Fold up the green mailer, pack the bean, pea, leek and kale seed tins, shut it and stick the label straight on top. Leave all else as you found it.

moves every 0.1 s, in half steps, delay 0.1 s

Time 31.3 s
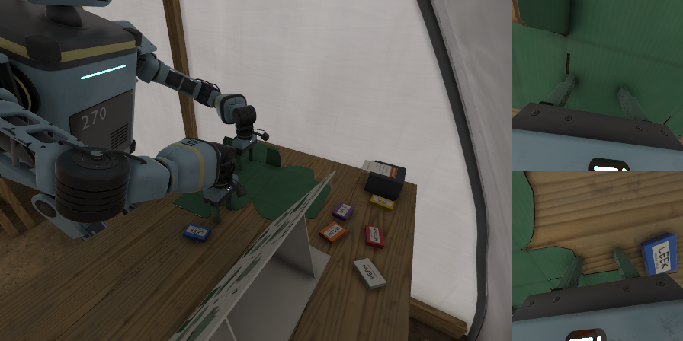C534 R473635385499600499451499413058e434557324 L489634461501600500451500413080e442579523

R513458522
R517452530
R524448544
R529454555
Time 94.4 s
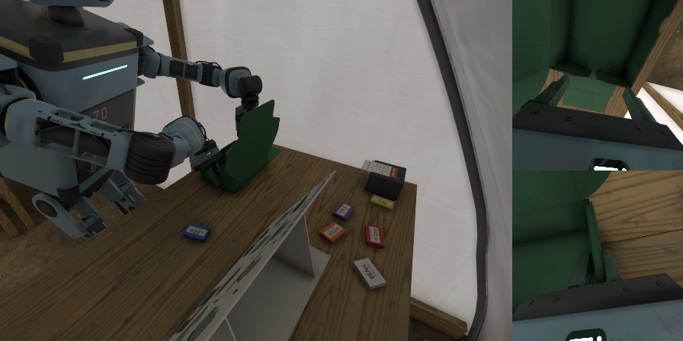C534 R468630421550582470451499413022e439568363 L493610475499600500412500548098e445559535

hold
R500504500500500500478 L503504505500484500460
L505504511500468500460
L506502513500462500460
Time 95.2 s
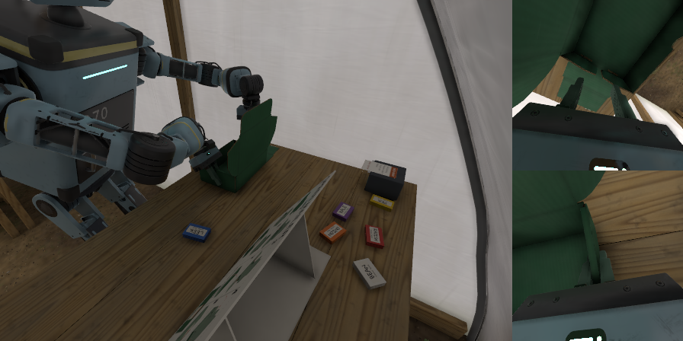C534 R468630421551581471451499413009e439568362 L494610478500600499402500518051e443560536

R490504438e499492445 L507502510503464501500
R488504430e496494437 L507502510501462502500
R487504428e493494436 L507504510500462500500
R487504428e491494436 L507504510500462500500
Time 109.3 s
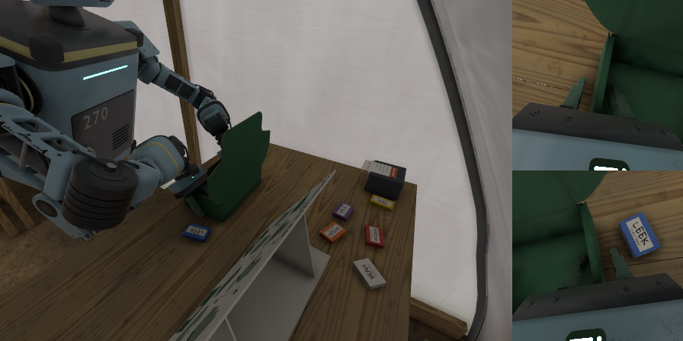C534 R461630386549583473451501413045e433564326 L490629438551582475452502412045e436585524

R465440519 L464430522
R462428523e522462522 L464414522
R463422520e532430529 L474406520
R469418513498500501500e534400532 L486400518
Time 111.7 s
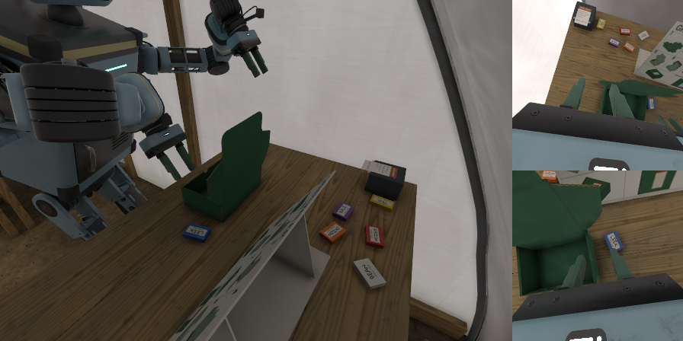C534 R450594383549582472451500413045e438526326 L503540451552581475453503412045e456542524

hold
L500502500
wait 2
B501501497
B504504488
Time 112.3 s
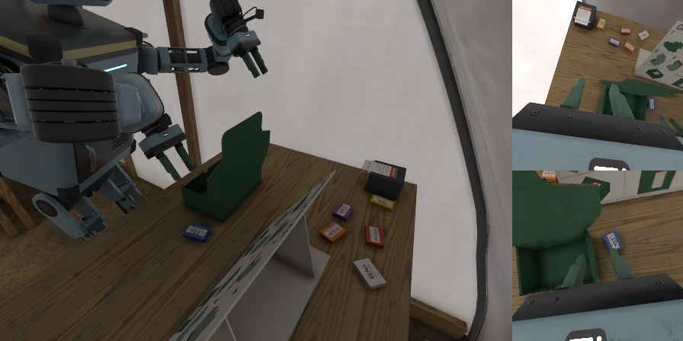C534 R450594383549582472451500413045e438526326 L503540452552581475453503412045e455542524

B508508475
B512513462
B516516450
B520519440
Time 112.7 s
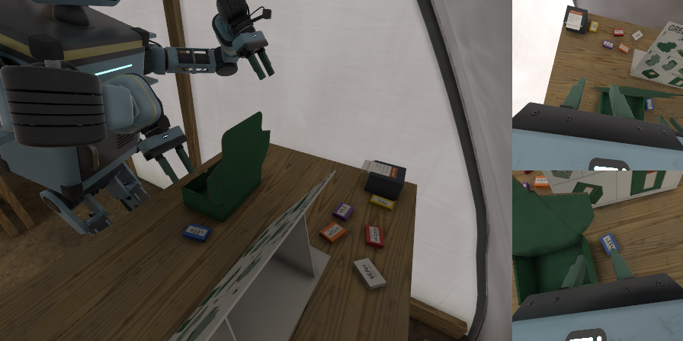C534 R450594379547582468443500418045e434526324 L509540443550581470445503416045e465542520

B523521433
B525523427
B525524424
B525524425
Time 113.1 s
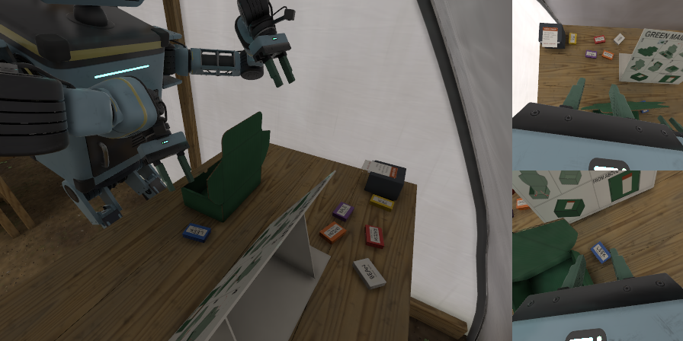C534 R451594367538582458426500433045e422526317 L523541416541581459427503431045e501542499

B525523426
B523521431
B521519438
B518516447
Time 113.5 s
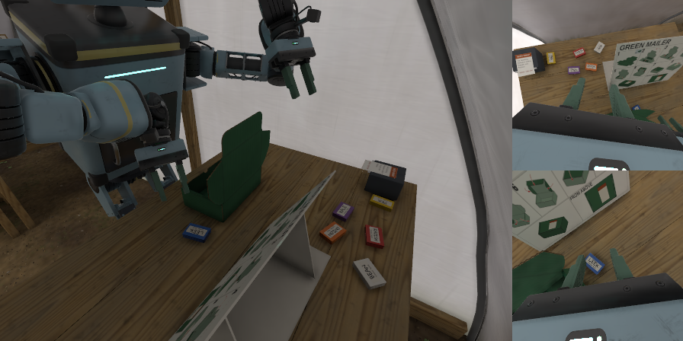C534 R449594357528582451413500450045e410526314 L530541389532581452415503448045e525542476

B514513457
R498500501 B509510471
B505506484
hold
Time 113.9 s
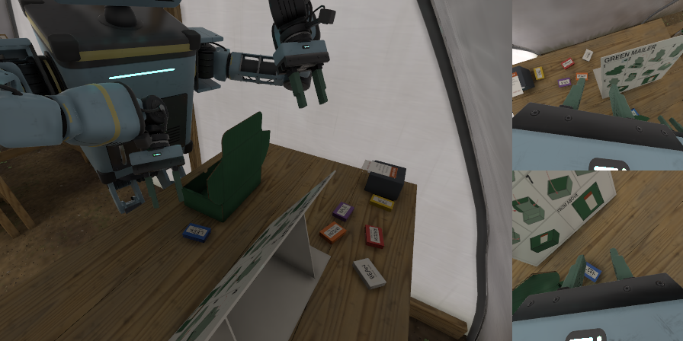C534 R448594352524583449409500458045e405526314 L531541377527581449410503456045e534542464

hold
hold
hold
hold
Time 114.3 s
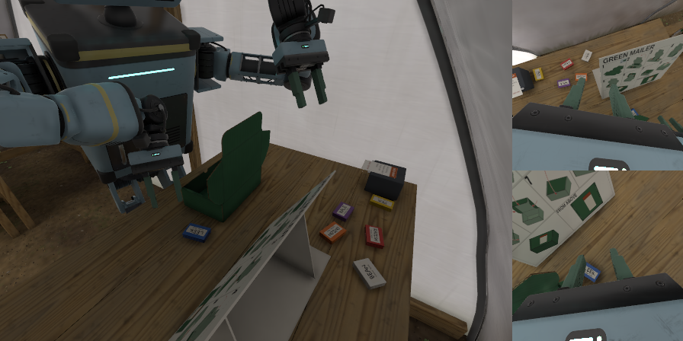C534 R447594352524582449409500459045e404526314 L530540377528581449410503456045e535542463

L522540509504494503540
L542578517508490507540
L553594521510486511540
L551592522512484510529
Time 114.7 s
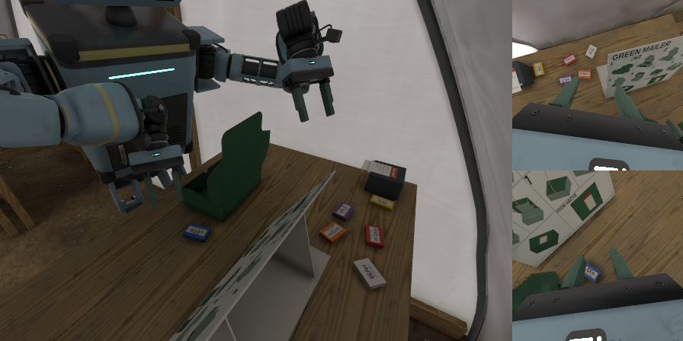C534 R447594352524582449409500459045e404526314 L536551379527584453412501452072e535546467

L548594521512482510500
L549592523514480511500
L551594522515478513500
L549594523515478513500
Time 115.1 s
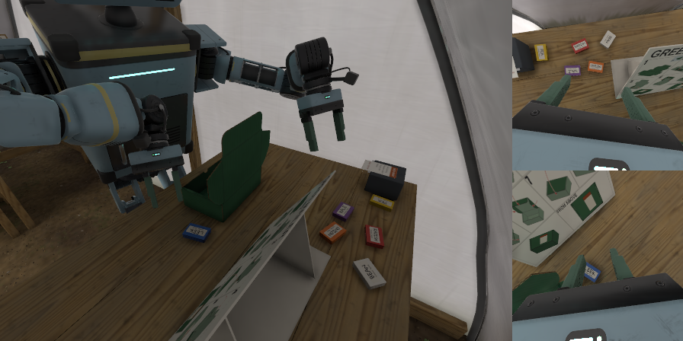C534 R447594352524582449409500459045e404526314 L547571384525590465420500440094e534554473

L549594523515480513500
L548592521515480513500e494518501
L547592519512482512500e495518498
L547594519511484508500e494522496
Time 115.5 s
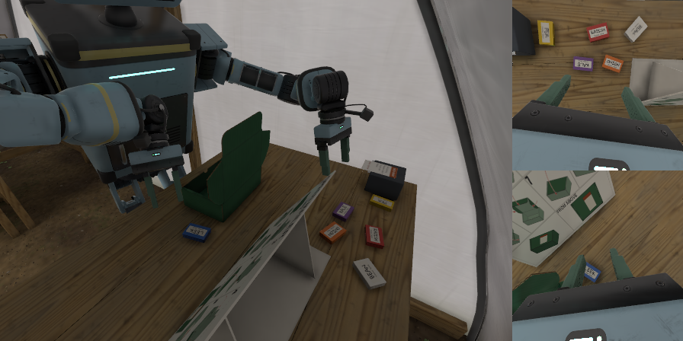C534 R447594352524582448409500459045e404526314 L558591389520596479430499428094e532559473

L546594520508488507500
L546590515507490505500
L536582509
L523568502503498501500
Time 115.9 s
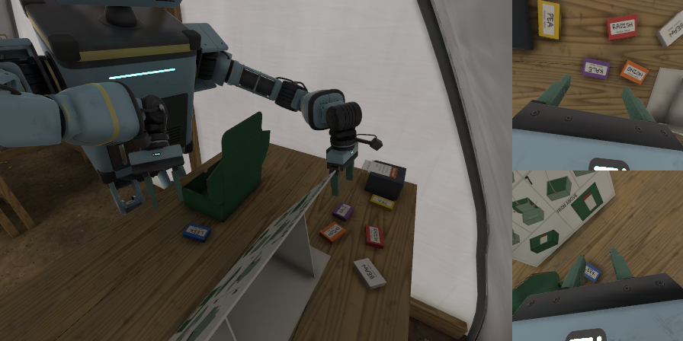C534 R447594352524582449409500459045e404526314 L568613393516598487437500423094e530565471

L513538500500498500500
L504512500
hold
hold
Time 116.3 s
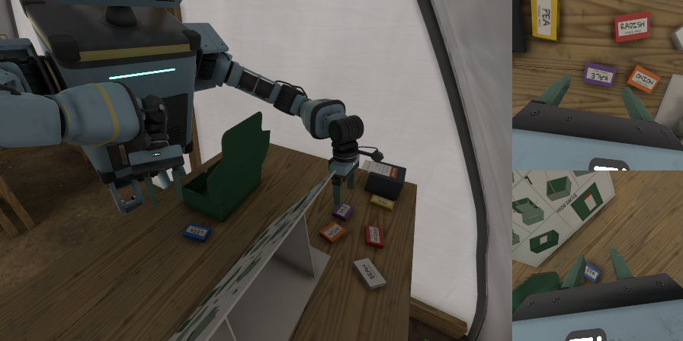C534 R447594352524582449409500459045e404526314 L570618393516598487437500422094e529567470

hold
hold
hold
L499498498
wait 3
L503528492
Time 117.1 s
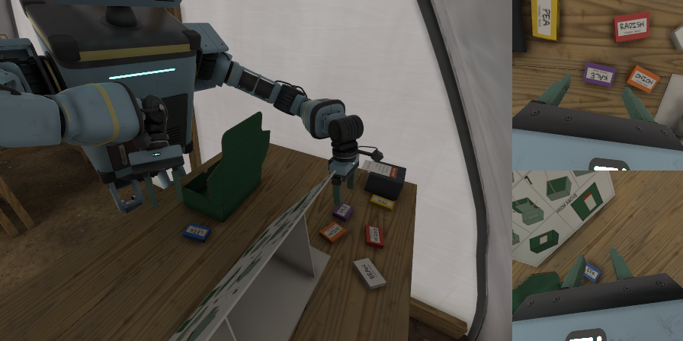C534 R447594352524582449409500459045e404526314 L570618393516598487437500422094e529567470

L505554484
L505560484
L506544490
L504536496
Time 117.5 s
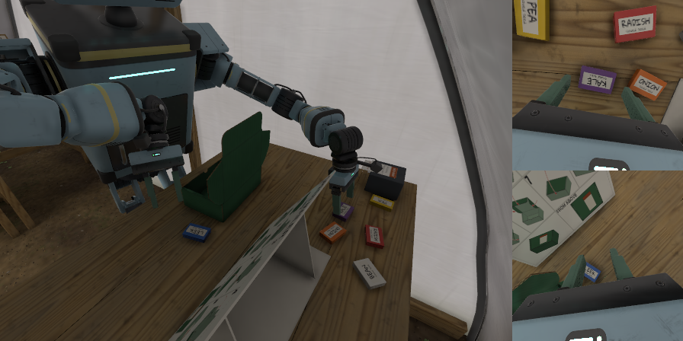C534 R447594352523582449409500459045e404526314 L571627390516598487437500422094e528570466

L504528496
L503516496
hold
hold
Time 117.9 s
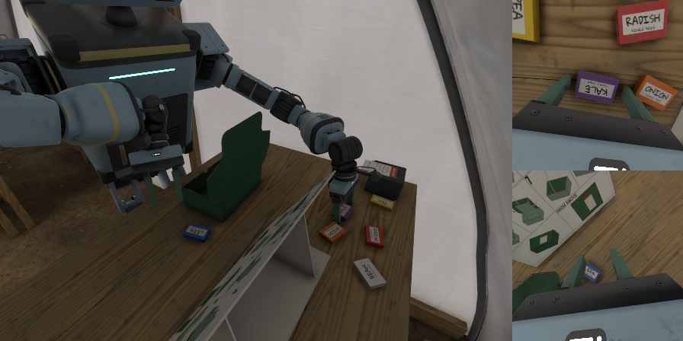C534 R447594352524582449409500459045e404526314 L572633389516598487437500422094e526572464

hold
L501500502500500500460
L500500500500500500460
L500500500500500500460
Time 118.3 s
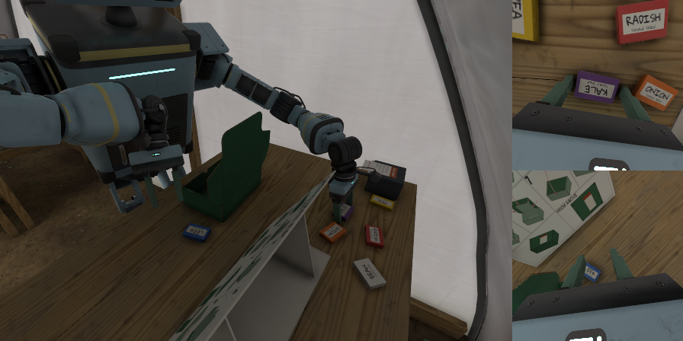C534 R447594352524582449409500459045e404526314 L572633389516598487437500422079e526572464

L500500500500500500460
L500500500500500500490
L500500500500500500490
L500500500500500500490
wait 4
L493454504
L486410507e520464526
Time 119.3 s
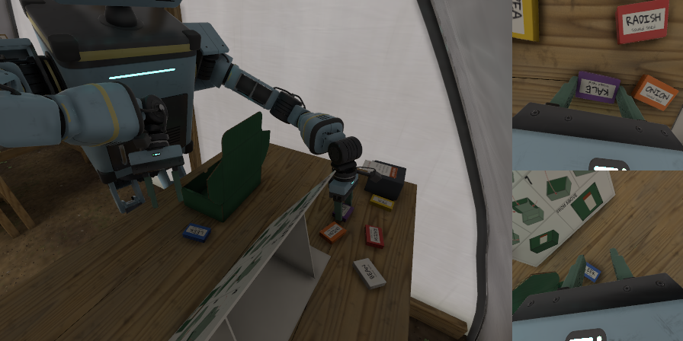C534 R447594352523582449409500459045e404526314 L571632390516598487437500422069e526572464

L478390513
L466396521
L461400524
L457402526
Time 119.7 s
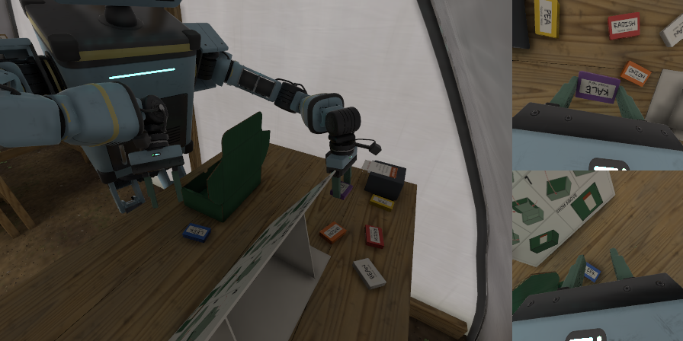C534 R447594352524582449409500459045e404526314 L565607393517598487437500422069e531564473

L452402526
L452402526
L453404527501498502500
L453402527e510458515
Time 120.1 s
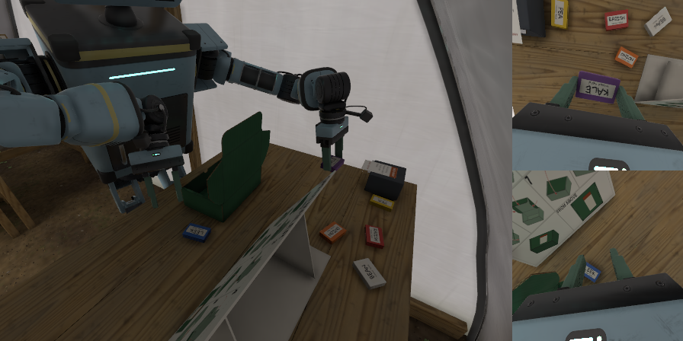C534 R447594352524582449409500459045e404526314 L556589398517598487437500422069e532559477

L453404527e513438518
L451402527e513424522
L449404527e511418522
L452402528e505416520
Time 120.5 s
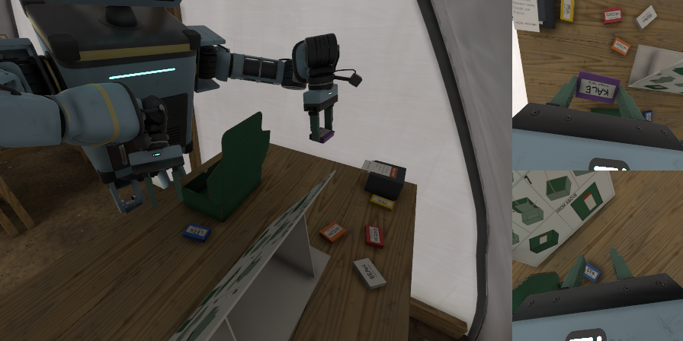C534 R447594352523582449409500459045e404526314 L545568404517598487438500422069e534547481

L452404528e501416520
L452406528e496418515
L457418526e494428514
L465432519e492440511
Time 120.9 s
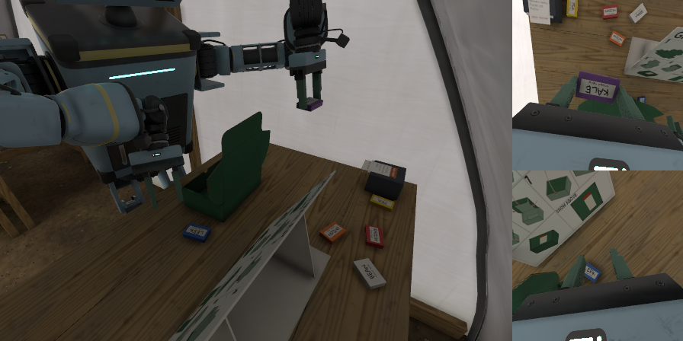C534 R447594352523582449409500459045e404526314 L535548409516598487438500422069e535530485

L481460512e495466507
Le497486504
hold
hold
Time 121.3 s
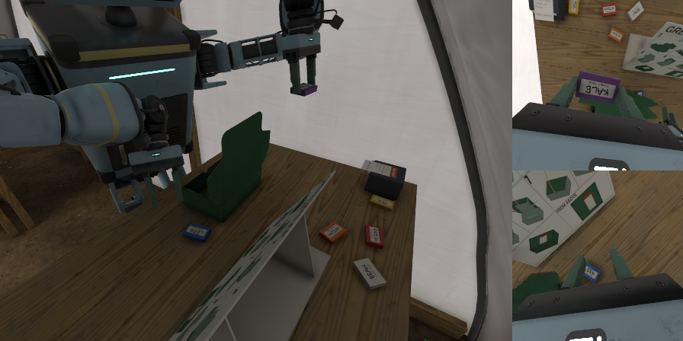C534 R447594352523582449409500459045e404526314 L531541411516598487438500422069e534521487

B499499500
B493496500
B482491500
B470485499
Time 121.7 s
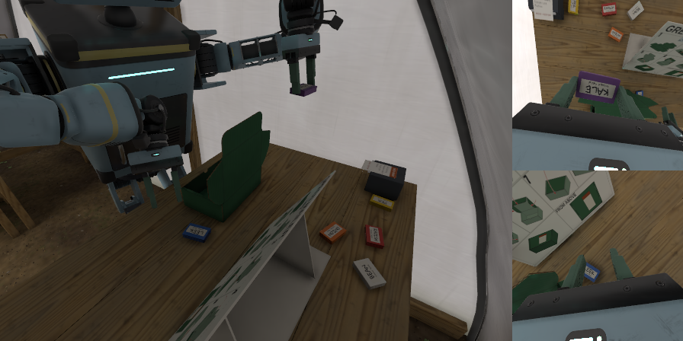C534 R446594353523583449409500459045e403526314 L530542412515598487438499422069e532521487

B459480499
B451476498
B446473498
B444472498
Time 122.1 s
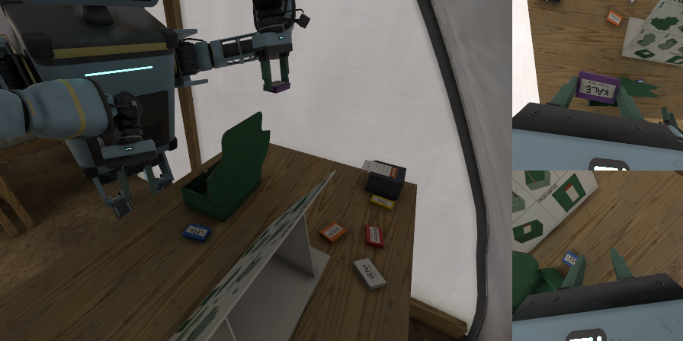C534 R426594359523582448409500459045e386526320 L510541418516598487437500422069e516521493

B447474499
B452476499
B460480499
B470485499
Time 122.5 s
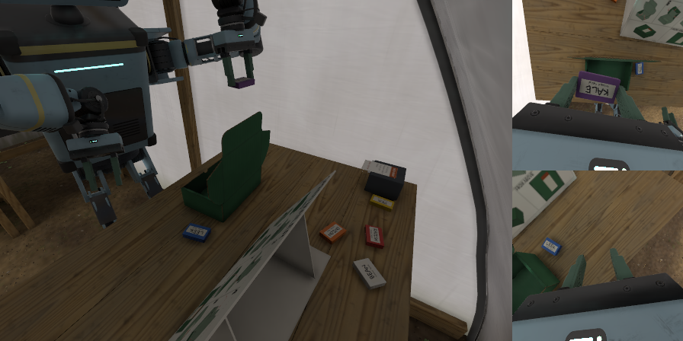C534 R401594368523582448409500459045e361526328 L486541426516598487437500422069e492521500

B482491499
hold
hold
hold
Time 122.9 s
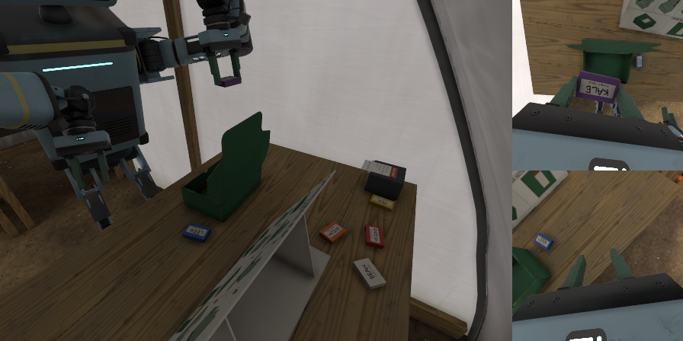C534 R394594370523582448409500460045e351526332 L479541428516598487437500422069e482521503

hold
hold
hold
hold
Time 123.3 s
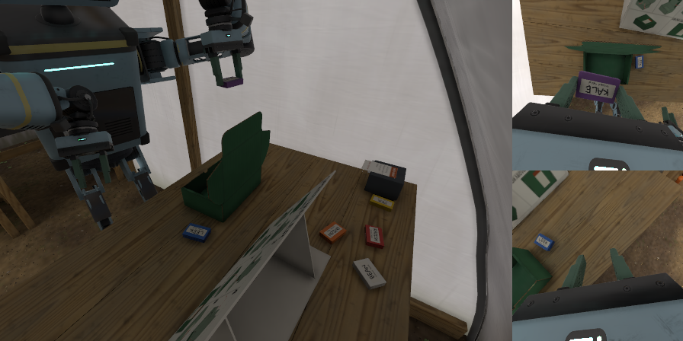C534 R395594370523582448409500460045e352526331 L479541428516598487437500422069e483521503

hold
L496526491e498494501
L491554482500498500500e500502500
L488576475500494500500e504516494
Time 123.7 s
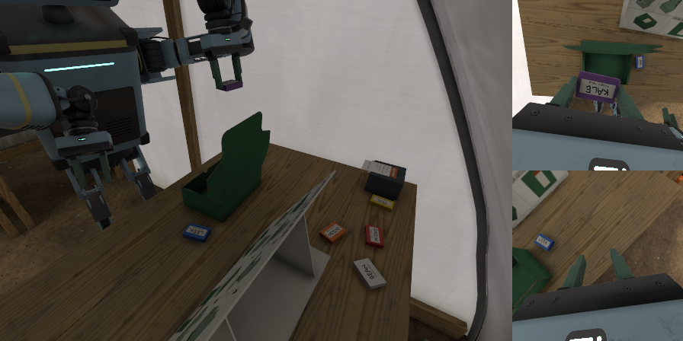C534 R395594370523582448409500460045e352526331 L479545427516598487437500422069e482521503

L487590469500494500500
L487596469500494500500
L488596470498492501500
L487598473498492501500
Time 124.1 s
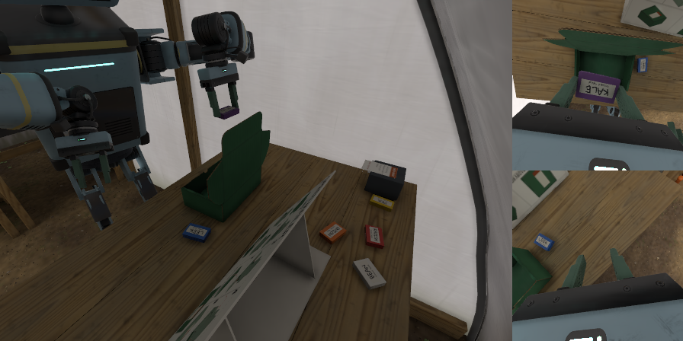C534 R395594370523582448409500460045e352526331 L476565420516598488441500419069e484526500

L489598478500492500500
L494600483499492498500
L499600489497492499500
L503600501498494501500
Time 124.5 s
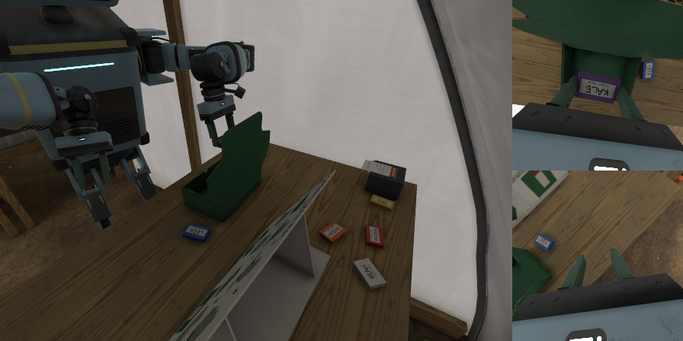C534 R395594370523582448409500460045e352526331 L475589415518598489447500415069e484538496

L507600510500494500500
L513598518500494500500
L516598523
L516594523500498500500e494530519
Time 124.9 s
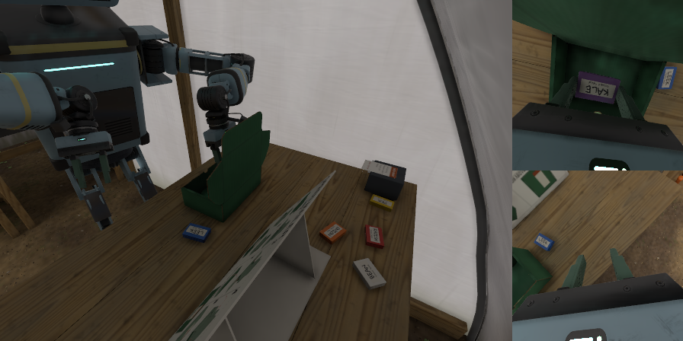C534 R395594370523582448409500460045e352526331 L477608418518598490451500413069e484545498

L512592521e495526512
L509578513
L505564511
L503546505
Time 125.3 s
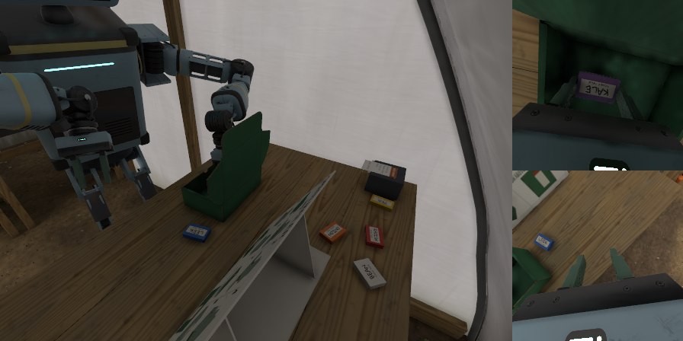C534 R395594370523582448409500460045e352526331 L480626422518598490451500413069e482552500

L501536502
L500520500
hold
hold
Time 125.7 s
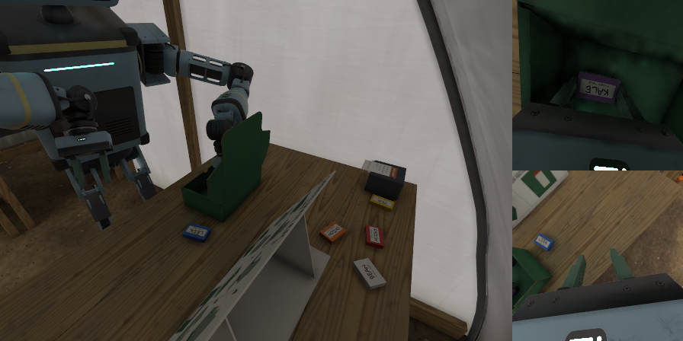C534 R395594370523582448409500460045e352526331 L480632422518598490451500413069e482555500

L501502502500500500516
hold
hold
hold
L499484498
